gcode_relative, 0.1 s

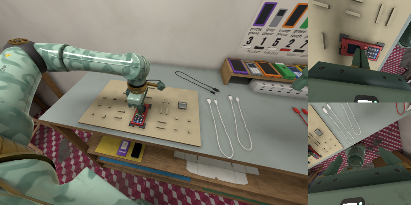R 470 -190 297, 0 0 -100, 0 -100 0, 110. L 433 244 40, 0 0 -100, -96 -28 0, 2. Base. Head 28 47. Camera 172 37 439, 60 32 -73, 47 -88 0

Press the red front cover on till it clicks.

T2 G91 G1 X0.3 Y0.1 Z-1.9 A0.0 B0.0 C0.0 S6.1
